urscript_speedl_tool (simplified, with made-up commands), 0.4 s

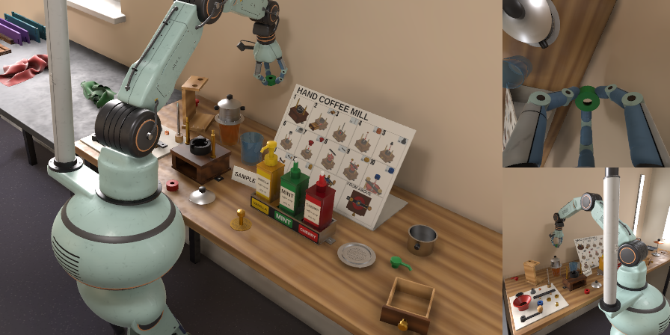R 83 814 1849, 12 97 20, 75 -22 63, 29, tips 0 -20 146, 19 12 146, -21 13 146. Base. Camera 1036, 1 53 85, 100 -3 0

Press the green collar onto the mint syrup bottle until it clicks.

speedl(in_tool([-0.141, -0.066, -0.168, -0.46, 0.06, 0.00]), a=5)
rq_move(231)
set_thumb([0.000, 0.000, 0.000])
set_index([0.004, -0.001, 0.001])
set_middle([0.000, 0.000, -0.002])
set_base([0.000, 0.000, 0.000])
